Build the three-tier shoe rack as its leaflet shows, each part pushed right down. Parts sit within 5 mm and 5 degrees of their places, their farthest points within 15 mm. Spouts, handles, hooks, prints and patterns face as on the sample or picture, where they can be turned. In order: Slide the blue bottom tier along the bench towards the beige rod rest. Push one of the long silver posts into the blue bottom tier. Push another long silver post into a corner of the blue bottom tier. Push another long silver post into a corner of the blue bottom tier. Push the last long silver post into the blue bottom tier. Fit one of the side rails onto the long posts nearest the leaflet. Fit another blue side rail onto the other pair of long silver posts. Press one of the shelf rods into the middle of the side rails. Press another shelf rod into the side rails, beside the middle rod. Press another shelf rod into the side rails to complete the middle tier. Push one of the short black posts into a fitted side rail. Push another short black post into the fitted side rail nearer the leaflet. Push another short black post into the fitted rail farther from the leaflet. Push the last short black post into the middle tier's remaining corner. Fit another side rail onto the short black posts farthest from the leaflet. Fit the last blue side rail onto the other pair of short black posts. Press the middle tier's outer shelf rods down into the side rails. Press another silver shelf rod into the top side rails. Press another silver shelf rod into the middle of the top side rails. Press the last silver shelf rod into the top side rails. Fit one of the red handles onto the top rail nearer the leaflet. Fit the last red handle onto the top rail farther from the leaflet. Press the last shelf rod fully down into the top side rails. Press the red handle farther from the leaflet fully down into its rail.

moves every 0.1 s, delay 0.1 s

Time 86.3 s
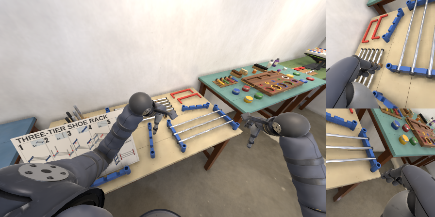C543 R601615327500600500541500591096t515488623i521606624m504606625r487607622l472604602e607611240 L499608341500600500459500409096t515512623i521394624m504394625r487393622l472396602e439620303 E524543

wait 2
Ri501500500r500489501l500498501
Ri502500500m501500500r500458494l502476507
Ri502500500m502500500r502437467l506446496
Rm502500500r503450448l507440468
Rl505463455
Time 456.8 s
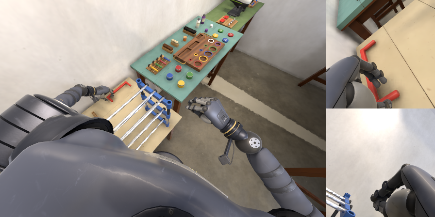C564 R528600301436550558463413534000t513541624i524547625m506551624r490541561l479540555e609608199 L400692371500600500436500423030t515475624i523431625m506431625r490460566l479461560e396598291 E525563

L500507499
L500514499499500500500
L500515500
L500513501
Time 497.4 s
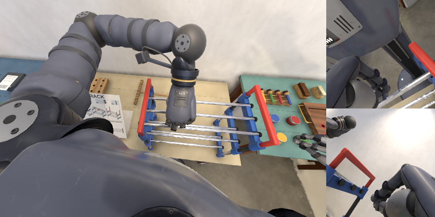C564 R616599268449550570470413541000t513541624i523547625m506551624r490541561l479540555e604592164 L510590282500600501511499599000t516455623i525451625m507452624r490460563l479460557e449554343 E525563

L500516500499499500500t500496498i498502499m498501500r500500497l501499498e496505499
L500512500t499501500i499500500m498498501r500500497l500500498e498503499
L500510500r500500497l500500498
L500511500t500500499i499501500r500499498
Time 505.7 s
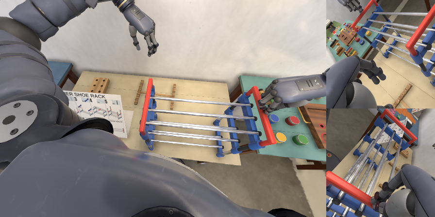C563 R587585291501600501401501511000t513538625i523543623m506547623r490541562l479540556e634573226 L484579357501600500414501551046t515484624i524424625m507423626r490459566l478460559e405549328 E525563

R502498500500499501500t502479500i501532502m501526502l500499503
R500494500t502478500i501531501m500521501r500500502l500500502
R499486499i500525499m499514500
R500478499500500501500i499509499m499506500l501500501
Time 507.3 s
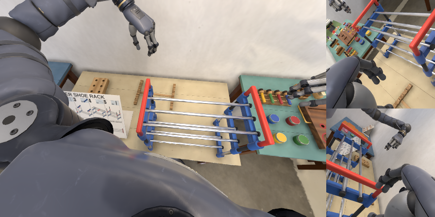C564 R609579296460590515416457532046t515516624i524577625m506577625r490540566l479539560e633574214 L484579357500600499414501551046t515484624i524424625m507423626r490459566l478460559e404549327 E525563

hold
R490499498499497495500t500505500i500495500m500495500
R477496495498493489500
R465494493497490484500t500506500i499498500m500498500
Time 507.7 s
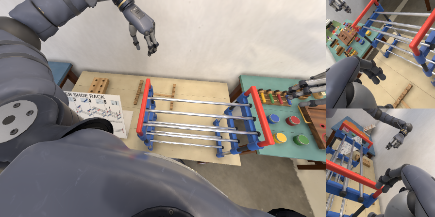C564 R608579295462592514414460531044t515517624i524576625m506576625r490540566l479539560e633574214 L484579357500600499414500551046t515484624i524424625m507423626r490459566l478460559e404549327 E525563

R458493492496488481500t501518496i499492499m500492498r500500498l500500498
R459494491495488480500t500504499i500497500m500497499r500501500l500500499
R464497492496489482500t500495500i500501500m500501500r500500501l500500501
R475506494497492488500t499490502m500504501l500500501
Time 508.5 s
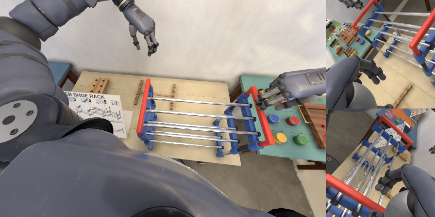C564 R585580290498600500400498510036t515521624i523572625m506572625r490540566l479539560e633571227 L484579357500600499414501551046t515484624i524424625m507423626r490459566l478460559e404549327 E525563

hold
hold
hold
R500506499501500501500
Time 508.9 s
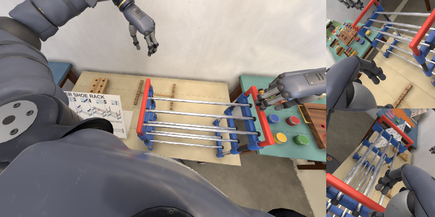C564 R586580290498600500400498509037t515521625i523573625m506572625r490540566l479539560e633571227 L484579357500600499414501551046t515484624i524424625m507423626r490459566l478460559e404549327 E525563

R500512499
R500514499
R499513500
R499513500
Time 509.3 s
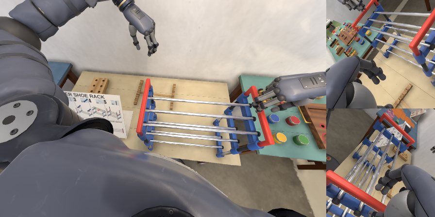C564 R585585290497600501400497509037t515521625i523573625m506572625r490540566l479539560e632574225 L484579357500600499414501551046t515484624i524424625m507423626r490459566l478460559e404549327 E525563

R500512500
R500507500
hold
hold
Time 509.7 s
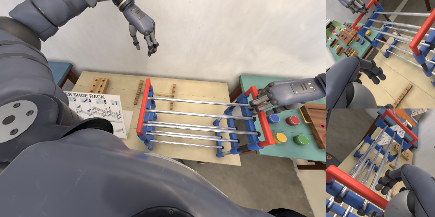C564 R585589290498600501400497509037t515521625i523573625m506572625r490540566l479539560e632575224 L484579357500600499414501551046t515484624i524424625m507423626r490459566l478460559e404549327 E525563

hold
R500500500t500506499i500497500m500496500
Ri500496500
Rt500505500m500495500
Rt500503500i500496500m500496500
Rt500503500i500496500m500496500
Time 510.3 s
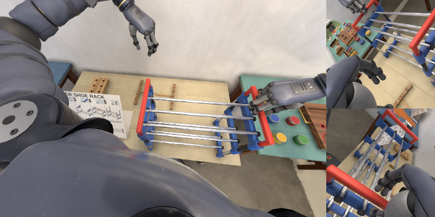C564 R585589290497600501400497509027t515527624i523569625m506568625r490540566l479539560e632575224 L484579357500600499414501551046t515484624i524424625m507423626r490459566l478460559e404549327 E525563

Rt500504500i500496500m500495500
Ri500496500m500495500
Rt500503500i500496500m500495500
Rt500503500i500496500m500495500
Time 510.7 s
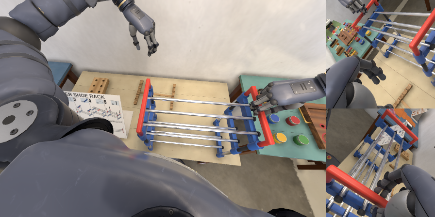C564 R585589290497600501400497509018t515530624i523564625m506562625r490540566l479539560e632575224 L484579357500600499414501551046t515484624i524424625m507423626r490459566l478460559e404549327 E525563

Rt500504500i500496500m500501500
Rt500504500i500496500m500501499
Rt500504499i500499500m500496499
Rt501514495i499493497m499490497r500500498l500500498
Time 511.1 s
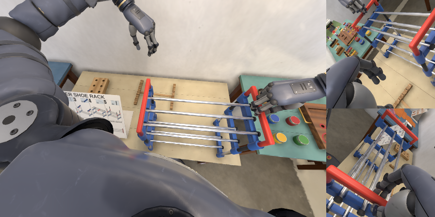C564 R585589290498600501400497509014t515532625i524561626m506562625r490540566l479539560e632575224 L484579357500600499414501551046t515484624i524424625m507423626r490459566l478460559e404549327 E525563

Rt503524490i498488495m499486494r500500497l501500497
Rt503526489i498487495m499486494r500500497
Rt503526489i498487495m499486493r500500497l501501497
Rr500500497
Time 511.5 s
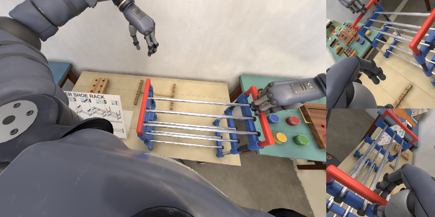C564 R585589290497600501400497509010t515534624i524560625m506560625r490540563l479539557e632575224 L484579357500600499414501551046t515484624i524424625m507423626r490459566l478460559e404549327 E525563

Rr500500497l500500498
Rr500500497l500500498
hold
R502500499r500501497l500501498
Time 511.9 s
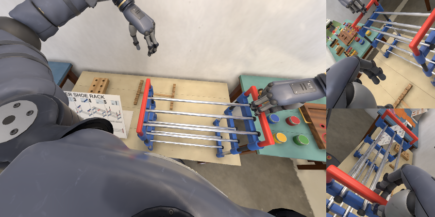C564 R585589290497600501400497509010t515535624i524560625m505560625r490540560l479540554e632575224 L484579357500600499414501551046t515484624i524424625m507423626r490459566l478460559e404549327 E525563

R503501498
hold
Rr499501499l500501499
hold
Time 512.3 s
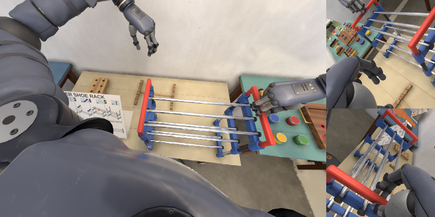C564 R586589290497600501400497509010t515535624i524560625m505560625r490541557l478541552e632575223 L484579357500600499414501551046t515484624i524424625m507423626r490459566l478460559e404549327 E525563

hold
Rt501513496i499493498m500492497
Rt500501500i500499500m500499500r501500500
Rt500499500i500502500m500501500
R501501500t500498500i500503500m500503500
Rt500497500i500504500m500504500
Rt500492500i500508500m500508500r499499502l500499502
Rt500485500i500514500m500514500r499500504l500498504
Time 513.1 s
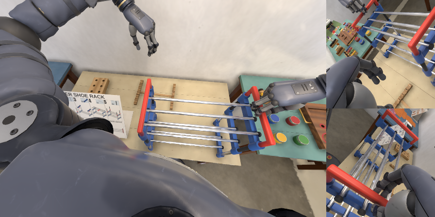C564 R586589290498600501400497509017t515532624i524563625m506563626r491541557l478542552e632575223 L484579357500600499414501551046t515484624i524424625m507423626r490459566l478460559e404549327 E525563

Ri500511500r500499503l500499503
Rr500499506l501498503
Rm501502500l501498503
Rr500500504l501499503
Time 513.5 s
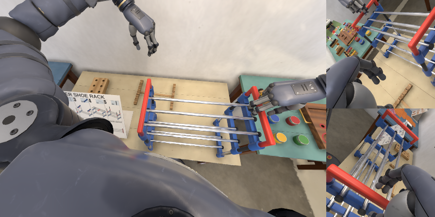C564 R586589290498600501400497509044t515517624i524576625m506577626r490540563l479539556e632575223 L484579357500600499414501551046t515484624i524424625m507423626r490459566l478460559e404549327 E525563

hold
hold
Rr500500501l500500501
R500493500
R501480500
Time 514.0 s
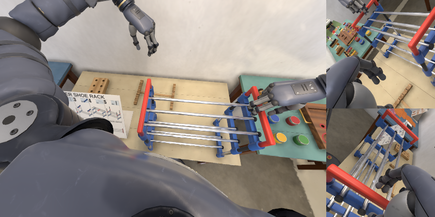C564 R586589290497600501400497509045t515517624i524577625m507577626r490540566l479539559e632575223 L484579357500600499414501551046t515484624i524424625m507423626r490459566l478460559e404549327 E525563

R504474500500501502500l500501501
R508476501501502504500
R518484505502505508500
R532494509503509514500e503499481
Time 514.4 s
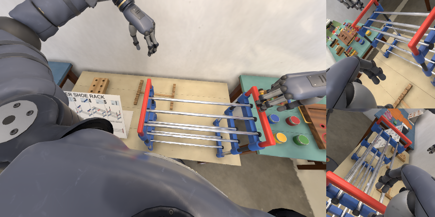C564 R588580290495600501401495511045t515517624i524577625m507577626r490540566l479539560e633572225 L484579357500600499414501551046t515484624i524424625m507423626r490459566l478460559e404549327 E525563

R542501511504512518500
R544503511504513519500
R537503509504511517500
R527502507503508513500
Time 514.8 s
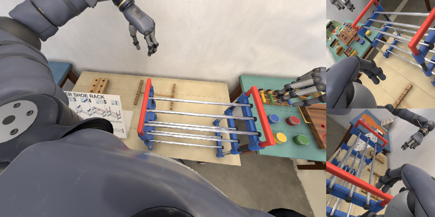C564 R603578295471595510408470525045t515517624i524577625m507577626r490540566l479539560e633573217 L484579357500600499414501551046t515484624i524424625m507423626r490459566l478460559e404549327 E525563

R516501505502505507500
R507501503
R501500500500501500500
hold
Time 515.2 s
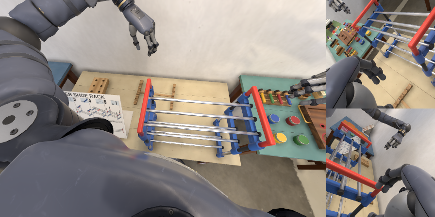C564 R611579297460590516415457531045t515517624i524577625m507577626r490540566l479539560e633574215 L484579357500600499414501551046t515484624i524424625m507423626r490459566l478460559e404549327 E525563

R500500500500500500500
hold
hold
hold
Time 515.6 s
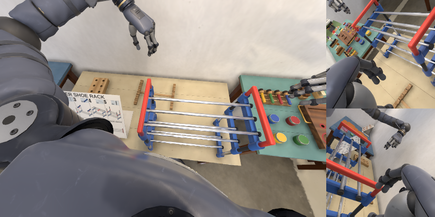C564 R611579297460590516415457532045t515517624i524577625m507577626r490540566l479539560e633574215 L484579357500600499414501551046t515484624i524424625m507423626r490459566l478460559e404549327 E525563

hold
hold
hold
hold
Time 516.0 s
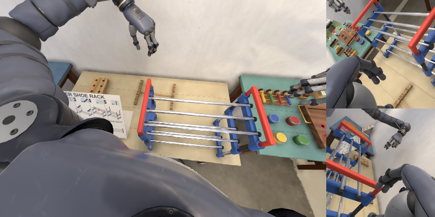C564 R611579297460590516415457532045t515517624i524577625m507577626r490540566l479539560e633574215 L484579357500600499414501551046t515484624i524424625m507423626r490459566l478460559e404549327 E525563

hold
hold
hold
hold
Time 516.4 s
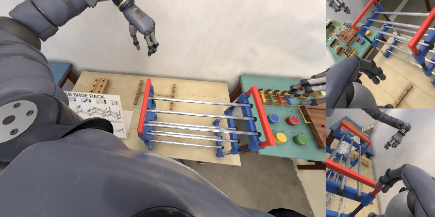C564 R611579297460590516415457532045t515517624i524577625m507577626r490540566l479539560e633574215 L484579357500600499414501551046t515484624i524424625m507423626r490459566l478460559e404549327 E525563

done
